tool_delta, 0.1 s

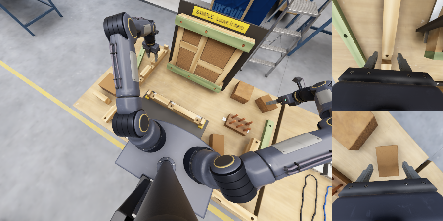R 695 660 319, -7 97 24, 96 0 30, 86. L -103 657 680, 0 100 0, 85 0 -52, 57. Base. Head 28 69. Camera 754, 0 93 36, 100 0 0

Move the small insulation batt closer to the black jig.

R501500518 L500500500 B500500500
